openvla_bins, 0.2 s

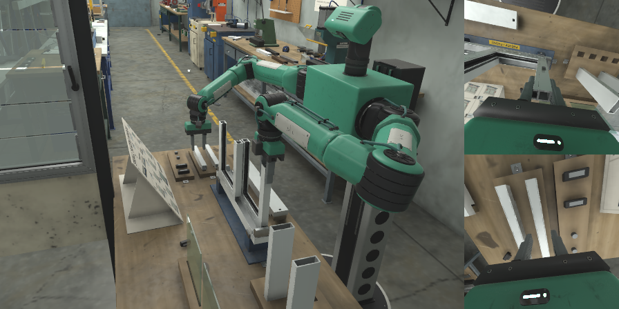R -153 -34 1623, -2 90 44, -95 11 -28, 40. L 99 62 1030, -3 90 44, 30 43 -85, 30. Base. Camera 1577, 2 -90 -44

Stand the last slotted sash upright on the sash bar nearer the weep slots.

128 128 128 128 128 128 92 128 128 128 128 128 128 102 128 128 128
